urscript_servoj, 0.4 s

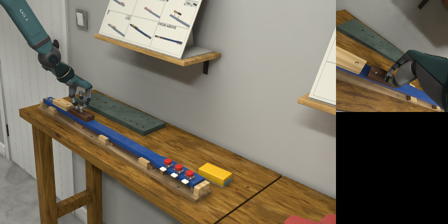R joints -79 31 120 -8 3, 144 517 963, -3 0 -100, 23 97 -1, 5, tips 15 33 124, 15 61 125, 7 45 62. Torso joints 709. Base. Camera 1329 -258 1547, -63 67 -39, 71 70 5
servoj([-1.3783, 0.5415, 2.0972, -0.1371, 0.0474])
rq_move(241)
set_thumb([0.015, 0.033, 0.124])
set_index([0.015, 0.061, 0.125])
set_middle([0.007, 0.045, 0.062])
set_torso([0.709])
set_base([0.000, 0.000, 0.0000])

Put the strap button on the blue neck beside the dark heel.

servoj([-1.3777, 0.5429, 2.0999, -0.1407, 0.0468])
rq_move(230)
set_thumb([0.015, 0.028, 0.124])
set_index([0.015, 0.066, 0.125])
set_middle([0.007, 0.045, 0.064])
set_base([0.000, 0.000, 0.0002])
